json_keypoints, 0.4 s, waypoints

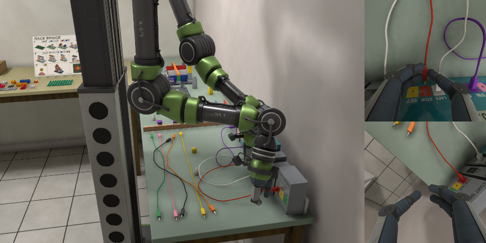R 380 -331 900, 12 21 -97, 49 84 24, 15, tips 0 -17 146, 12 15 147, -12 16 146. L 394 -45 837, -4 8 -100, -7 99 8, 5, tips 0 12 145, 12 -10 147, -12 -11 146. Base. Camera 169 -1070 1508, -2 90 -44, 100 1 -2
{"right": {"points": [365.5, -355.5, 1017.0, 370.9, -345.4, 896.3, 388.2, -315.8, 904.7], "thumb": [0.0, -16.8, 145.5], "index": [11.5, 15.3, 146.5], "middle": [-11.5, 16.0, 146.4]}, "left": {"points": [399.0, -54.8, 956.4, 393.0, -32.4, 838.0, 394.9, -57.5, 835.9], "thumb": [0.0, 11.8, 144.8], "index": [11.5, -9.9, 146.6], "middle": [-11.5, -11.3, 146.1]}, "base": [0.0, 0.0, 0.000]}

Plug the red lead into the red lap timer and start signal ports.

{"right": {"points": [365.1, -354.2, 1017.2, 370.2, -344.4, 896.4, 388.0, -314.2, 905.0], "thumb": [0.0, -17.0, 145.6], "index": [11.5, 16.2, 146.6], "middle": [-11.5, 15.6, 146.5]}, "left": {"points": [406.9, -53.4, 957.2, 400.2, -32.9, 838.7, 401.6, -52.8, 836.9], "thumb": [0.0, 4.5, 141.8], "index": [11.5, -2.3, 143.6], "middle": [-11.5, -5.1, 143.5]}}
